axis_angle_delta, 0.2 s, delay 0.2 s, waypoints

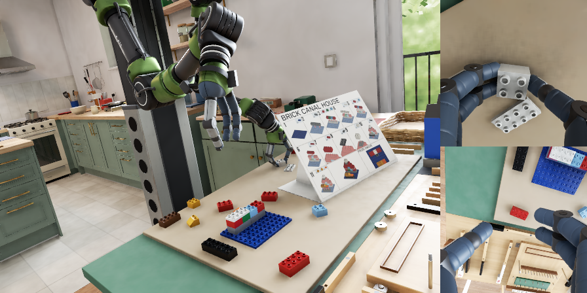R 600 -319 316, 0 0 -100, -33 94 0, 45, tips 0 -32 145, 12 30 146, -12 31 146. L 305 264 30, 0 0 -100, 48 88 0, 25, tips 0 21 145, 12 -21 147, -12 -22 146. Base. Camera 1059 -767 467, -71 66 -25, 71 69 -17

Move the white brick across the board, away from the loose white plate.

right position: 0.0 0.0 0.0; gripper: 4.5; thumb: 0.0 0.0 -0.1; middle: 0.0 0.0 0.0
left position: 0.3 -1.7 2.0; rotation: -0.28 0.26 -0.92 0.2; gripper: 1.1; thumb: 0.0 -2.4 -1.1; index: 0.0 2.1 -0.8; middle: 0.0 2.0 -0.7
base: 0.0 0.0 0.0
